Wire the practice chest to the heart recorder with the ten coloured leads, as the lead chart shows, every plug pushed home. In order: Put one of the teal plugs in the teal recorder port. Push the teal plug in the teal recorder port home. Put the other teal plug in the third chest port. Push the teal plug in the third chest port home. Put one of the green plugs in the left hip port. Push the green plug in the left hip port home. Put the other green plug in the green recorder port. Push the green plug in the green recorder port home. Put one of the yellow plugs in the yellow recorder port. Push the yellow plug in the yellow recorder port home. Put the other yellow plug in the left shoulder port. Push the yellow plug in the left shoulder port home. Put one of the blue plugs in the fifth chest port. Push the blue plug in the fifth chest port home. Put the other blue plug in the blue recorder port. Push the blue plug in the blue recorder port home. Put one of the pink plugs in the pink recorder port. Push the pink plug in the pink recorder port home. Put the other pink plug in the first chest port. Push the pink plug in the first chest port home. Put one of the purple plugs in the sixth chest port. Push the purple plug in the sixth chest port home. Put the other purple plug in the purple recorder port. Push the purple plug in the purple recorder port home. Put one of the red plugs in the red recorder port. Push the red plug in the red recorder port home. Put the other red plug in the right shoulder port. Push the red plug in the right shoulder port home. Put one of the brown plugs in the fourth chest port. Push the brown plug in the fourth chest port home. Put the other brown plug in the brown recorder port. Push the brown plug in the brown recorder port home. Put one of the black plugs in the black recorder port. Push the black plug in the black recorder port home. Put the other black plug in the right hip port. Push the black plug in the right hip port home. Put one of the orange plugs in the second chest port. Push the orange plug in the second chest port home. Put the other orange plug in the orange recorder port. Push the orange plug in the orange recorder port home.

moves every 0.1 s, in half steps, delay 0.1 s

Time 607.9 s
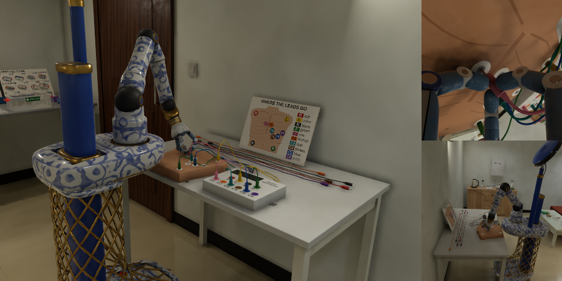C516 R476639669542585468568447448011t500488631i512507632m488507632e430508674

R494506503510500513500i489494492m512495492
R499508501
R500508503t500502499i488495492
R500510500
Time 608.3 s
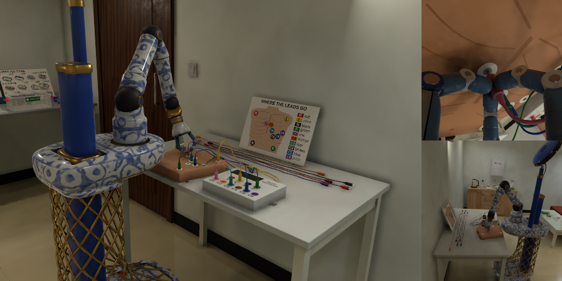C516 R475640670534590475572457445007t500491629i512506632m488505631e434505671

hold
R500504500
hold
Ri487495491
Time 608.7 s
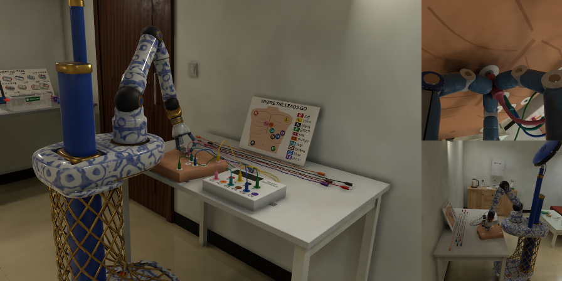C516 R475640670534591475572458445007t500491628i512506632m488505631e434506671

Rt500503499i485494489m514494490
R500502500t500508495i479490482m520491482
R500500500t500507496i483492487m516492487
Rt500502499i494497496m506497496
Rt500499500i501500500m499500500
Rt500498500i501501500m499501500
Rt500497500i502501500m498501500
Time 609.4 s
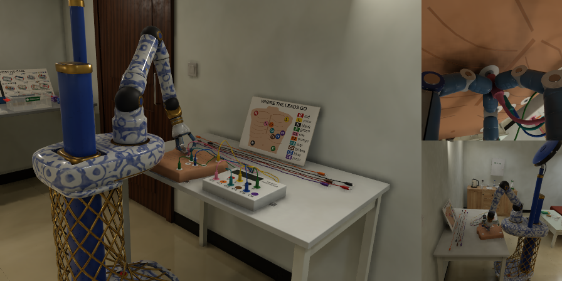C516 R475640670534591475572458445008t500491629i512506632m488505632e434506671

Rt500497500i502502500m498502500
hold
hold
Rt500499500
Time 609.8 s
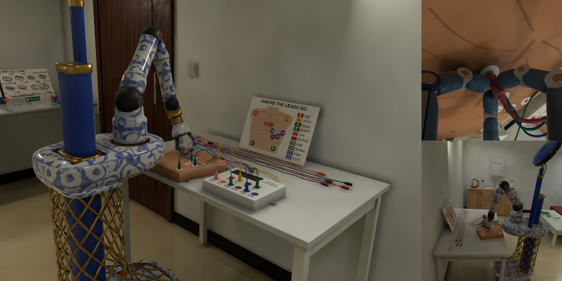C516 R475641670534591475572458445013t500488629i515507632m486506632e434506671

Rt500497501m499501500
R501498499501500501500t500496503m499501501
R503498497510500513500t500496503i500501501
R504498496517500526500m500501501
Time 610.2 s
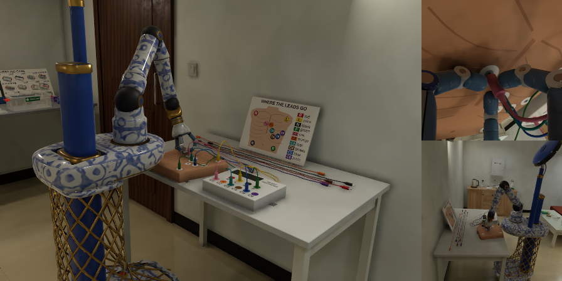C516 R475640670534591475572458445016t500485630i515508632m485507632e434506671

R506498494522500531500t500498501
R506498494524500533500t500499501
R504498496524500533500
R506498494524500530500
